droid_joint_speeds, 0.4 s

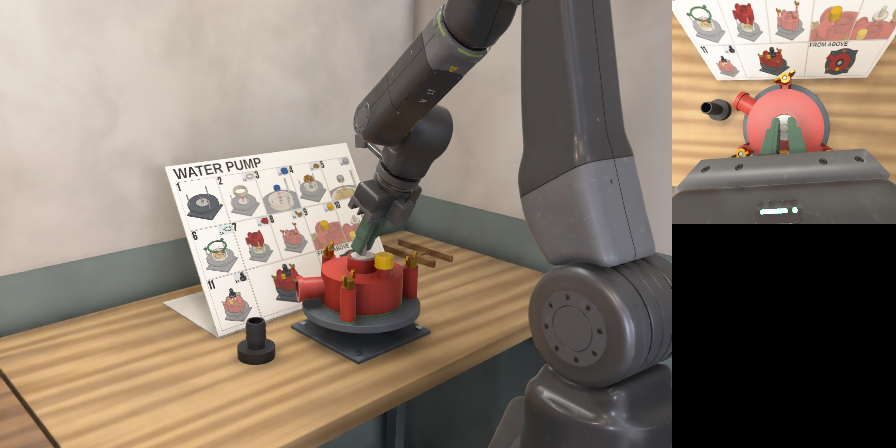R joints 30 25 104 15 25 155, 453 -269 157, 45 -13 -88, -28 -96 0, 10. Torso joints 441. Base. Camera 37 651 484, 43 -86 -28, -89 -46 1

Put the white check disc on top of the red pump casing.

[0.00, 0.01, 0.01, 0.01, -0.02, -0.02, 0.54, 0.000, 0.000, 0.000, 0.000]
